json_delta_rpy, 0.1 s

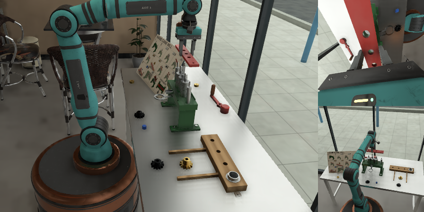R 514 -47 355, 0 -1 -100, -100 -2 0, 44. Base. Camera 156 -1301 810, 16 85 -50, 99 -16 5

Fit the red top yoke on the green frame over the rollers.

{"arm": {"position": {"x": 0.5, "y": 0.8, "z": -5.0}, "grip": 0.29}}
